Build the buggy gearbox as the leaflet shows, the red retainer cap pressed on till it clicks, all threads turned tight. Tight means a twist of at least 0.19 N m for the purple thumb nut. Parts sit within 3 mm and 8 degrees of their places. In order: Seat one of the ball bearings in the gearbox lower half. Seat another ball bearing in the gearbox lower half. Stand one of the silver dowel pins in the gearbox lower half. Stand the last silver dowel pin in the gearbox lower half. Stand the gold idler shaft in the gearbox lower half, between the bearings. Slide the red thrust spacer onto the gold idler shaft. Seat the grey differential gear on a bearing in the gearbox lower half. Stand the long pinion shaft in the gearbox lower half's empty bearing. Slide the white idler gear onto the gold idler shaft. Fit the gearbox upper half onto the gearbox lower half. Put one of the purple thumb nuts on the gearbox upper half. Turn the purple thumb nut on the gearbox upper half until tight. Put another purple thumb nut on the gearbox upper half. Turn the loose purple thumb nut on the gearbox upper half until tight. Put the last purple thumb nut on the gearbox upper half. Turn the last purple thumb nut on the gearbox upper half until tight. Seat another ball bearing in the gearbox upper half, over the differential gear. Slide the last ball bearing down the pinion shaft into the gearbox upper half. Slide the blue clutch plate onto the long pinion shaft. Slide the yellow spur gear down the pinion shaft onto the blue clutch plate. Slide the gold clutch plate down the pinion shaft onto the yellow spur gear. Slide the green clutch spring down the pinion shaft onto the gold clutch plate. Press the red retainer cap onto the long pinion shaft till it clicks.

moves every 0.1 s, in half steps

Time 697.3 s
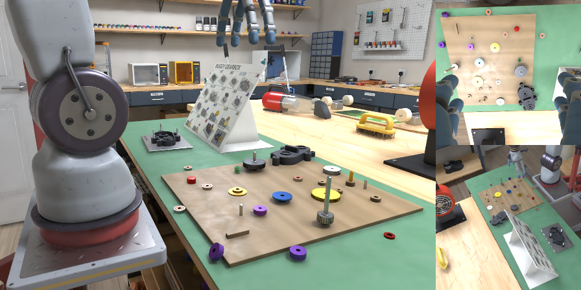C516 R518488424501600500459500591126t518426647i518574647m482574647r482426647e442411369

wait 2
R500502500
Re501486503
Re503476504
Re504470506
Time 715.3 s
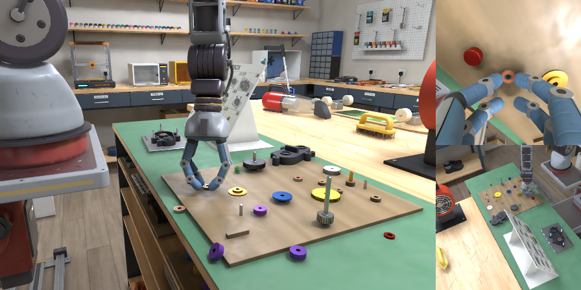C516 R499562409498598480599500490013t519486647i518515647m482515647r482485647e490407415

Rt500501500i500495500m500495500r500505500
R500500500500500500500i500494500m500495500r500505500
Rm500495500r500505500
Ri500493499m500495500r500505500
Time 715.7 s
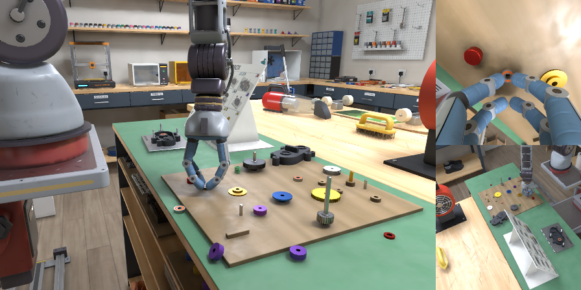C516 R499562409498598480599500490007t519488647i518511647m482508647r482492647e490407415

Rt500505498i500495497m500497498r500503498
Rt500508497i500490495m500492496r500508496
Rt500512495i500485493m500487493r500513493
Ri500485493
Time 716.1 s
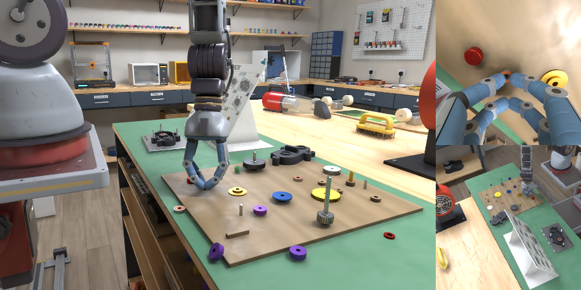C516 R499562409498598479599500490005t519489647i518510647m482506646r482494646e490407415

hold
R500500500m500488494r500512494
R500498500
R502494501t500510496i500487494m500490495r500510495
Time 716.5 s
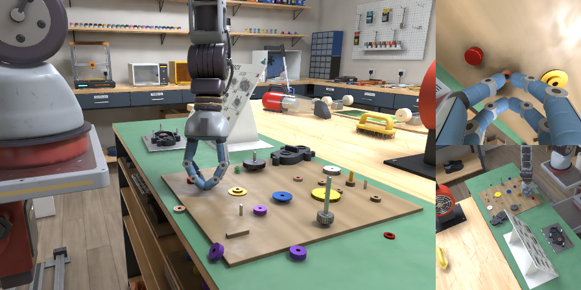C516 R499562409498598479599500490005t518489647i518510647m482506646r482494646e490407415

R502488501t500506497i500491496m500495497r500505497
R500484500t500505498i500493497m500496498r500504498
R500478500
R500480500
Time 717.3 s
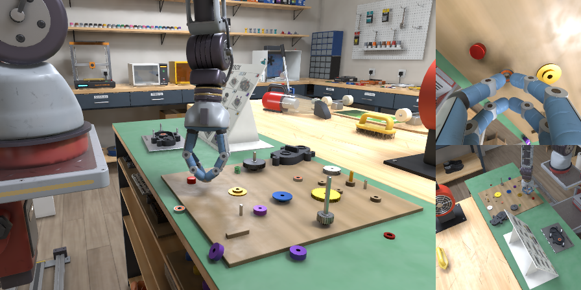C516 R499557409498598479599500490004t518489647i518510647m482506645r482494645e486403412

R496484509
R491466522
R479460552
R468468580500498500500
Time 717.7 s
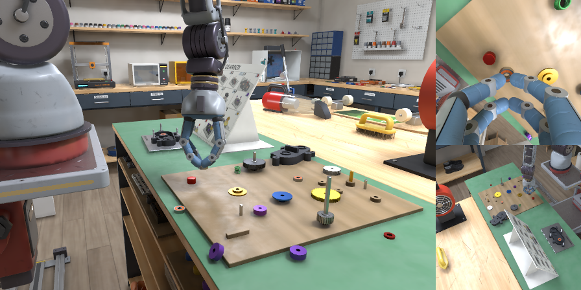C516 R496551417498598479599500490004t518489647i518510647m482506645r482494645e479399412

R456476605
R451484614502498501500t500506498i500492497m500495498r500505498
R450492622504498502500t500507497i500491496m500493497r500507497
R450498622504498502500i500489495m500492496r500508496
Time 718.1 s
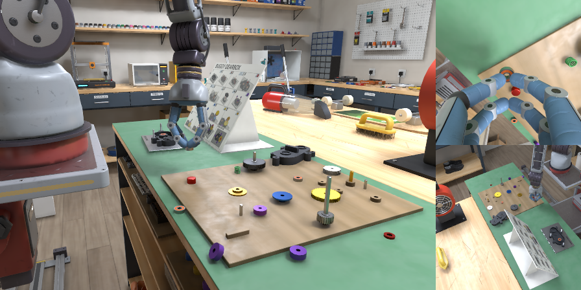C516 R486548441498598480600500492004t518490647i518510647m482506645r482494645e467398423

R450500622502498501500t500509497i500488495m500490496r500510496
R450502622502498501500t500510496i500486494m500489495r500511495
R450502622504498502500t500511495i500485493m500488494r500512494
R451504623504498502500
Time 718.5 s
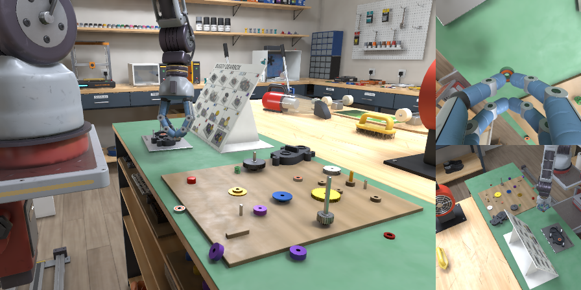C516 R475548467499598481600500494004t519490647i518510647m482506645r482494645e458403435

R451508623502496501500
R450512620t500509496i500487494m500490496r500510496
R454518609502498501500t500508496i500488494m500492496r500508496
R461524594t500509496i500487494m500490496r500510496
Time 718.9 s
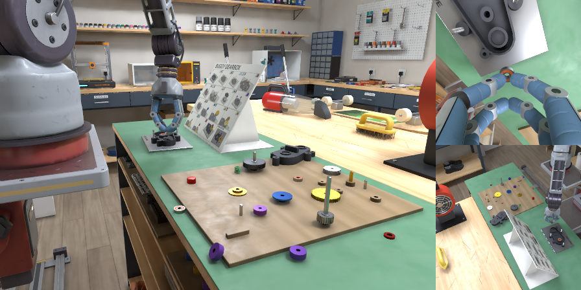C516 R465551491499598482600500496004t519490647i518510647m482506645r482494645e451411447

R473532565t500510495i500485493m500489494r500511494
R484532537502500501500t500507497i500490496m500493497r500507497
R495522515t500506498i500491497m500495498r500505498
Rt500505498i500493497m500496499r500504499
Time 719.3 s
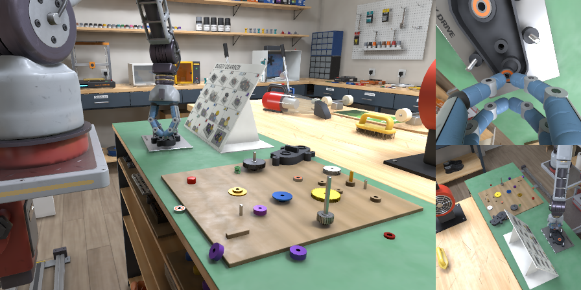C516 R462556498498598482600501496004t519490647i518510647m482506646r482494645e449418454

R501500498502500501500
R501500498
hold
R502502501
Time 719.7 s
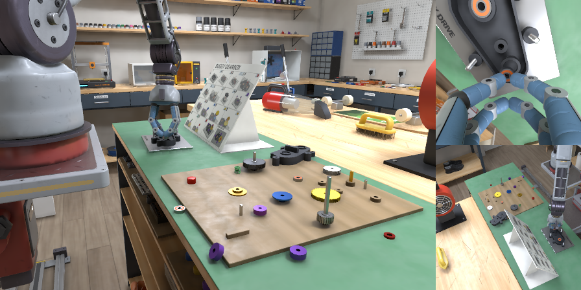C516 R462556498498598483600501496004t519490647i518510647m482506646r482494646e450418454

R506506505
R511512510
R507510508
hold
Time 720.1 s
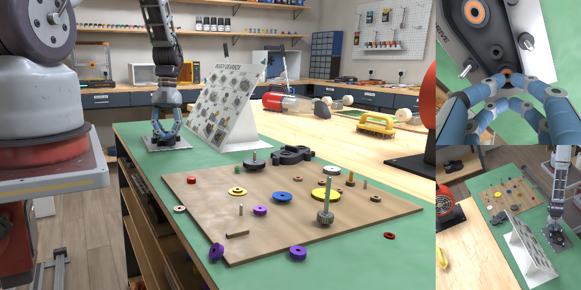C516 R463558499498598483600501496004t519490647i518510647m482506646r482494646e451420455

hold
hold
R500502500
R499504502
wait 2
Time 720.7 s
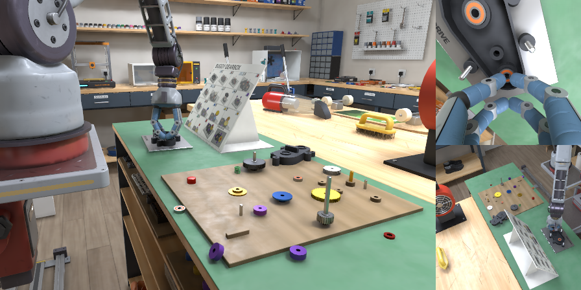C516 R463558500498598483600501496004t519490647i518510647m482506646r482494646e451421456

hold
R501502498504500502500
R501502498508500502500
R502502496508500502500
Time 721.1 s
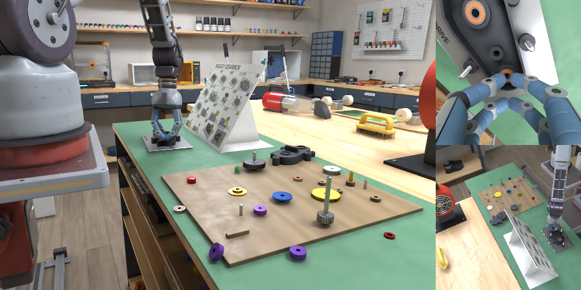C516 R463559499497599486600502496004t519490647i518510647m482506646r482494646e451420455

R501502498505500503500
R501504498504500502500
R500504500
hold
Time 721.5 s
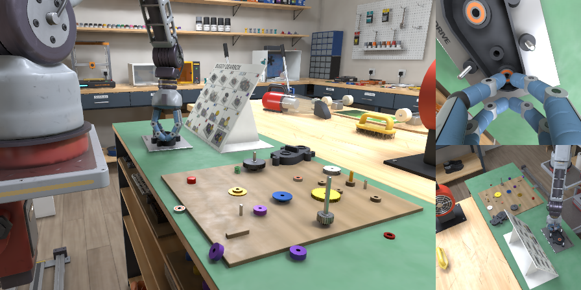C516 R463559499496599488600503496004t519490647i518510647m482506646r482494646e452419454

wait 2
Rt500504498i500494497m500497498r500503498
Rt500500499i500499499m500502500r500498500
Rt500496499i500504499m500508500r500493500
Rt500495500i500506500m500509501r500491501
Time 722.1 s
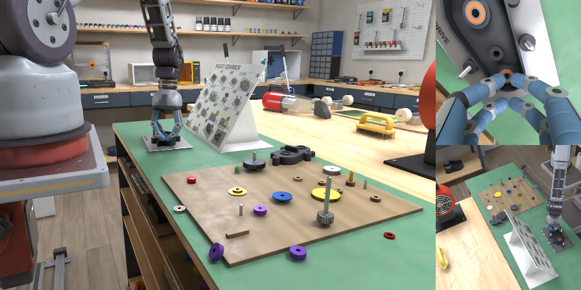C516 R463559499496599488600503496005t519489646i518510646m482509646r482492646e452419454

Rt500495501
hold
Rt500499500
hold
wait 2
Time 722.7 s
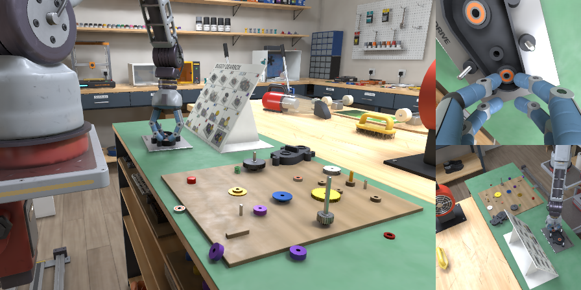C516 R463559499496599488600503496015t519484647i518515646m482515647r482484647e452419454

R500488500i500502501
R501466498
R510446480500502500500i500501500
R524438447498506499500
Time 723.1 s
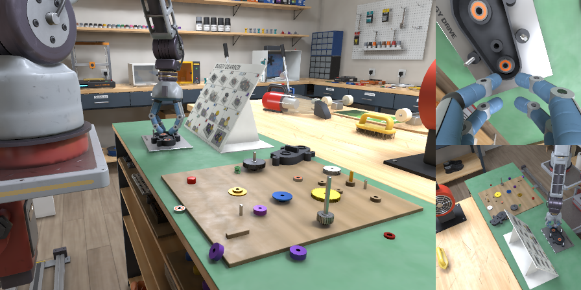C516 R465551496496599488600503495016t519484647i518517647m482515647r482484647e451415451

R537444409497510501500i500499500
R546462387496514500500
R552478374496516500500
R554490371494518499500
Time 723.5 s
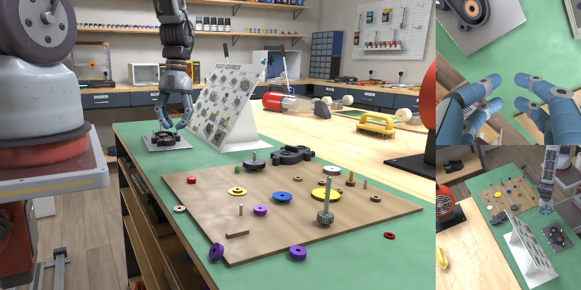C516 R475544472495599487599503485015t519484647i518516647m482516647r482484647e456403436

R555494369494520499500
R554498371494520499500
R554498371494520499500
R554500371493520501500
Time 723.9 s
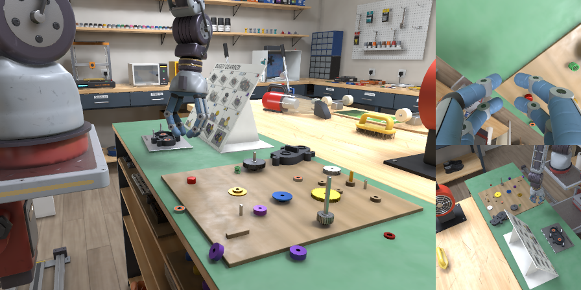C516 R486544445493598484595502470015t519484647i518516647m482516647r482484647e465397423

R554500371493522501500
R556500371494522499500
R556500371494520499500
R556500371493520501500
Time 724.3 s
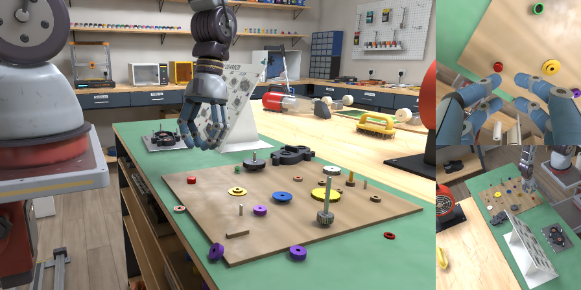C516 R497543417489598482590502456015t519484647i518516647m482516647r482484647e474395409

R556502371493518501500
R557504372494516499500
R555510378494514499500
R551518387496514500500
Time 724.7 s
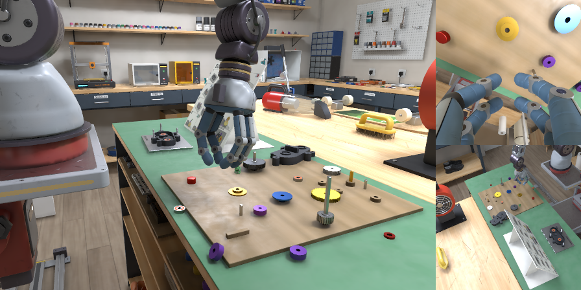C516 R508545391486597480583501445015t519484647i518516647m482516647r482484647e484395394

R542528409496510500500
R530534439496506500500
R517528470
R508514488
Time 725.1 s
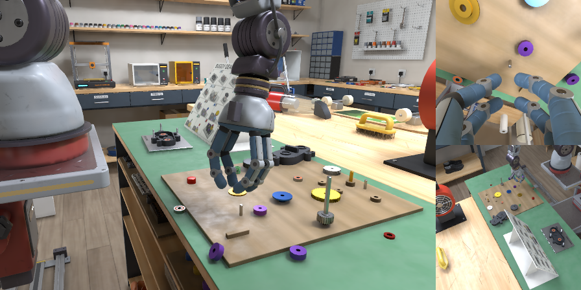C516 R513551379484597479581501441015t519484647i518516647m482516647r482484647e493400387

hold
hold
hold
R500512500
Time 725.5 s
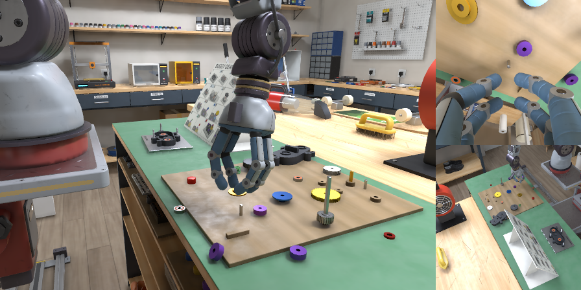C516 R513551379485597479581500442015t519484647i518516647m482516647r482484647e494400387

R501524498
R501536498
R501540498
R501536498
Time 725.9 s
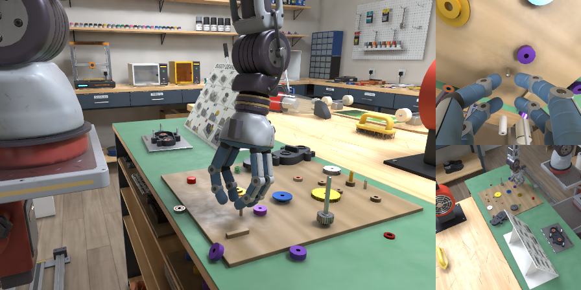C516 R514558379485597479581500442015t519484647i518516647m482516647r482484647e500405388

R499524497
R498512499
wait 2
R500500500
Rt500502500i500497500m500498500r500502500
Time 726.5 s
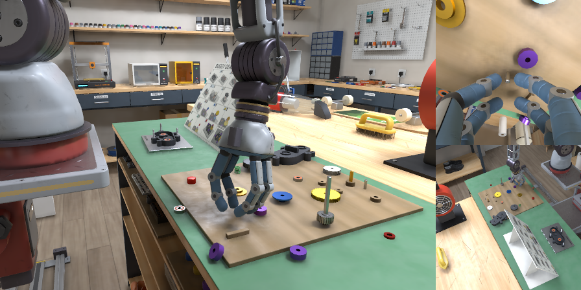C516 R513561379485597479581500442015t519484647i518516647m482516647r482484647e502408388

Rt500505500i500494500m500495500r500505500
Rm500495500r500505500
Rt500505500i500494500m500495500r500505500
Rt500505500i500494500m500495500r500505500
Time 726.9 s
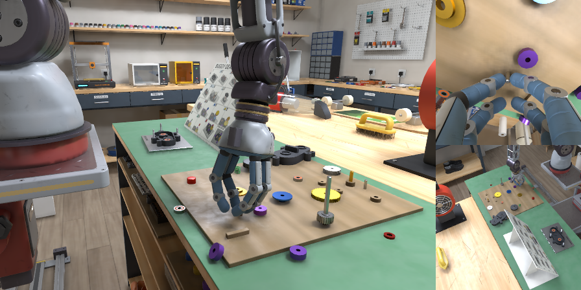C516 R513561379485597479581500442004t519490647i518510647m482510647r482490647e502408388

Rt500505500i500494500m500495500r500505500
Rt500499500i500499499m500495500r500505500
Rt500504498i500493496m500496498r500504498
Rt500508496i500488494m500492495r500508495
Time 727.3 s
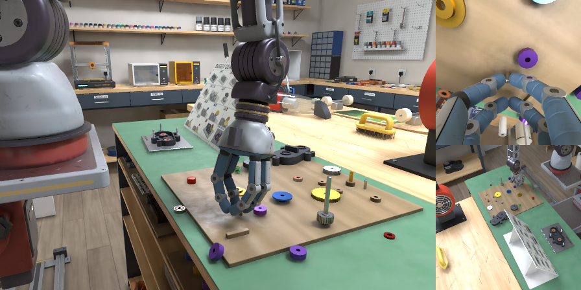C516 R513561379485597479581500442002t519490647i518508647m482507647r482493647e502408388

Rt500511495i500485493m500488493r500512493
hold
R500492500
R500484500
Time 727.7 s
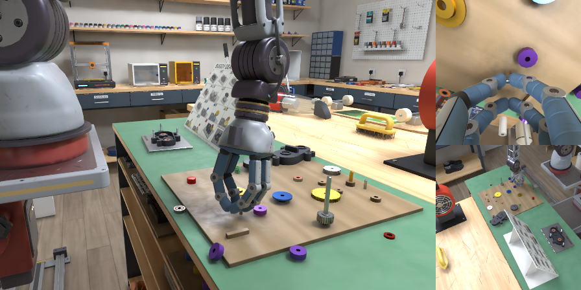C516 R513560379485597479581500442001t519491646i518508647m482506645r482494645e502408388

R500476500
R500476500
R500484500
hold
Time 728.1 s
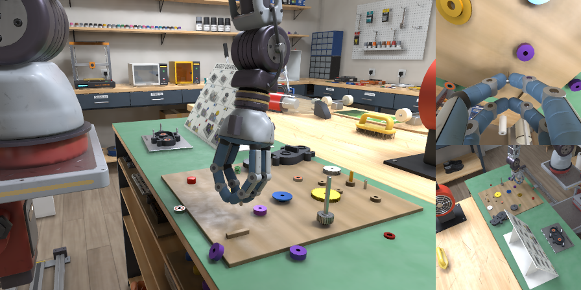C516 R513556379485597479581500442001t519491646i518508647m482506645r482494645e498404387

hold
hold
R497480505
R494460517500502500500
R484448548
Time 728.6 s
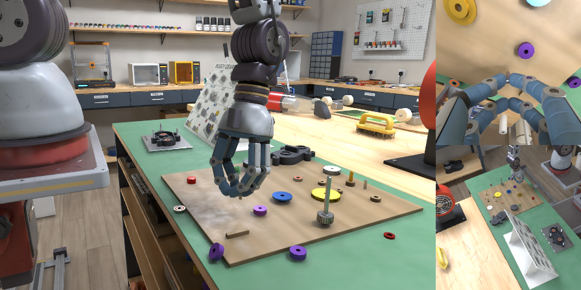C516 R513552380485597479581500441001t519491646i518508647m482506645r482494645e494401387

R473454578500504500500
R462464606500504500500
R456476619499506502500
R455486625499506502500
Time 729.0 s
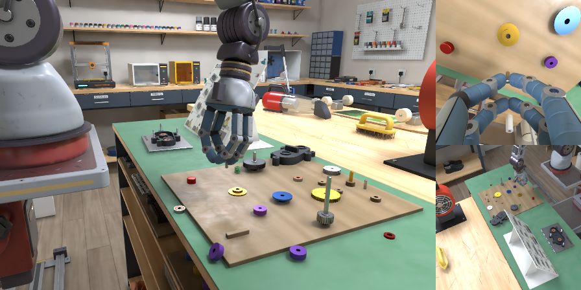C516 R506544401485597479579499439001t519491646i518508647m482506645r482494645e483396398

R454494627502508501500
R455498629502508501500
R453500628501508503500
R455502629501508503500
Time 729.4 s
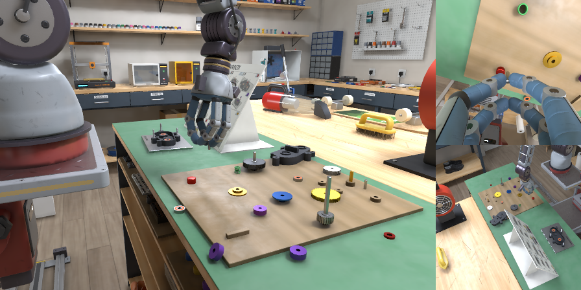C516 R497543424484596479577499436001t519491646i518508647m482506645r482494645e475397413

R455502629502508501500
R455502629502508501500
R455502629502508501500
R455502629502508501500
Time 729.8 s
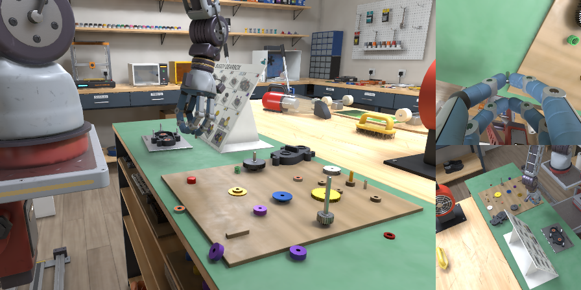C516 R486543455482596481573500431001t519491646i518508647m482506645r482494645e469401427

R455502629502510501500
R455502629501508503500
R455502629501508503500
R455504629502508501500
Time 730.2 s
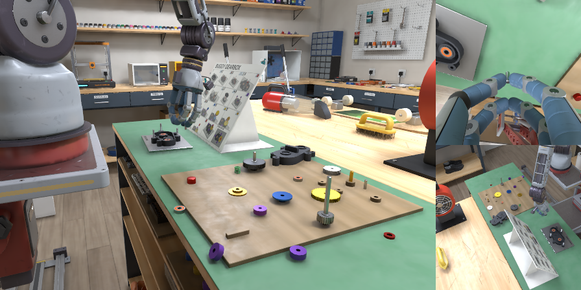C516 R477543482480596481569500427001t519491646i518508647m482506645r482494645e463409440

R455504629502508501500
R456508628502506501500
R455514625502506501500
R458526613
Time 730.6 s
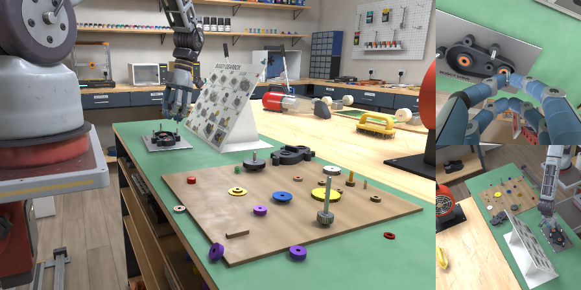C516 R467544508479596483565500424001t519491646i518508647m482506645r482494645e457420453

R466534597502504501500
R480542559
R492542525
R500528504
